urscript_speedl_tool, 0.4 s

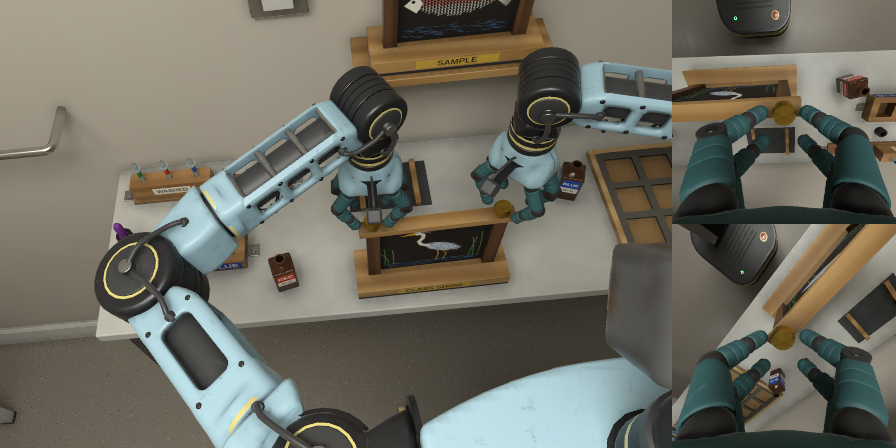R 202 709 456, 0 100 0, -73 0 68, 32, tips 18 -24 131, 19 24 131, -19 23 131, -19 -24 131. L 2 709 444, 0 100 0, -100 0 -3, 32, tips 19 24 131, 19 -24 131, -19 -24 131, -19 24 132. Base. Camera 894, -6 86 51, 100 7 0

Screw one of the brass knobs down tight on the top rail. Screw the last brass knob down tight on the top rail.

speedl(in_tool([-0.001, 0.004, 0.000, 0.01, 0.00, -0.16]), a=5) # right
rq_move(182) # right
set_thumb([0.000, 0.000, 0.000]) # right
set_index([0.000, 0.000, 0.000]) # right
set_middle([0.000, 0.000, 0.000]) # right
set_ring([0.000, 0.000, 0.000]) # right
speedl(in_tool([0.000, 0.003, -0.001, 0.00, 0.01, -0.17]), a=5) # left
rq_move(181) # left
set_thumb([0.000, 0.000, 0.000]) # left
set_index([0.000, 0.000, 0.000]) # left
set_middle([0.000, 0.000, 0.000]) # left
set_ring([0.000, 0.000, 0.000]) # left
set_base([0.000, 0.000, 0.000])
